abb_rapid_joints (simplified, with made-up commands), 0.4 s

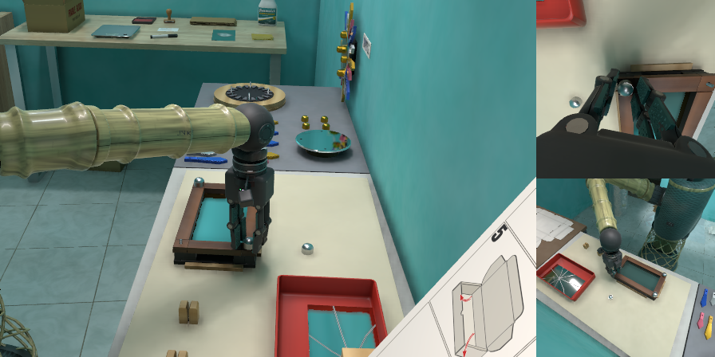R joints 123 29 57 87 -60 -78 -25, 830 -135 80, 1 0 -100, -94 34 -1, 32. Torso joints 405. Base. Camera 866 -1093 694, 0 89 -45, 100 2 3
MoveAbsJ [123.3,29.3,56.6,86.5,-60.2,-77.6,-24.7], v10, fine, tool0;
g_MoveTo 31.6;
Set_torso [404.6];
Set_base [0.0,0.0,0.0];

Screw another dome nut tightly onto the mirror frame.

MoveAbsJ [119.4,31.4,63.1,86.7,-64.9,-81.3,-71.2], v80, fine, tool0;
Set_base [-0.1,0.0,0.0];
